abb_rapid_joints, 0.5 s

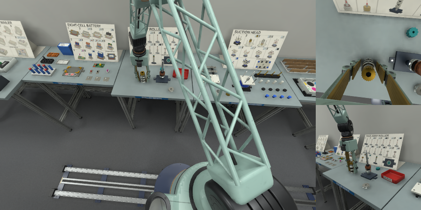R joints -28 54 93 0 32 -152, 777 393 30, 0 0 -100, -1 -100 0, 64. Torso joints 233. Camera 49 215 788, 53 4 -85, 8 -100 0
MoveAbsJ [-27.7,54.5,93.1,0.2,32.4,-152.0], vmax, fine, tool0;
g_MoveTo 64.3;
Set_torso [232.5];

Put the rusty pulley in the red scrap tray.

MoveAbsJ [-27.7,51.4,93.2,0.2,35.5,-152.0], vmax, fine, tool0;
